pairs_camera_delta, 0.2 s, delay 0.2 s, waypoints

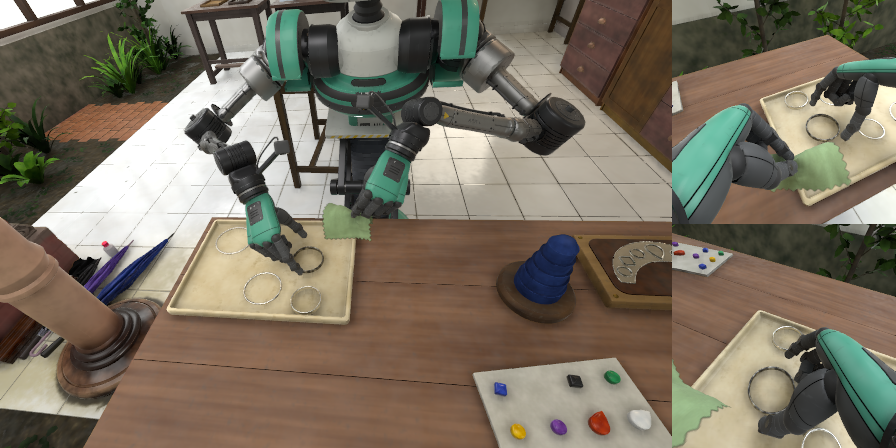R -73 54 630, 57 59 58, -2 71 -71, 56, tips 15 -1 124, 15 95 125, 6 44 74, -9 40 66, -21 39 60. L 42 -25 628, -41 58 70, 19 -70 69, 0, tips 15 -37 125, 17 -50 125, 6 -45 63, -10 -43 56, -22 -42 51. Base. Camera 515, -9 -71 -70

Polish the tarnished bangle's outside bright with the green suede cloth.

R: position x=-1 y=+10 z=+7 rotation rx=+0.0 ry=-0.1 rz=+0.0 grip=+1 thumb thumb_x=+0 thumb_y=-1 thumb_z=+0 index index_x=+0 index_y=+0 index_z=+0 middle middle_x=+0 middle_y=+0 middle_z=+0 ring ring_x=+0 ring_y=+0 ring_z=+0 little little_x=+0 little_y=+0 little_z=+0 | L: position x=+0 y=+0 z=+0 rotation rx=-0.1 ry=+0.3 rz=-0.1 thumb thumb_x=+1 thumb_y=-15 thumb_z=-5 index index_x=+2 index_y=+13 index_z=-6 middle middle_x=+0 middle_y=+1 middle_z=+1 ring ring_x=+0 ring_y=+0 ring_z=+0 little little_x=+1 little_y=+1 little_z=+1 | base forward=+0 left=+0 turn_left=+0.0
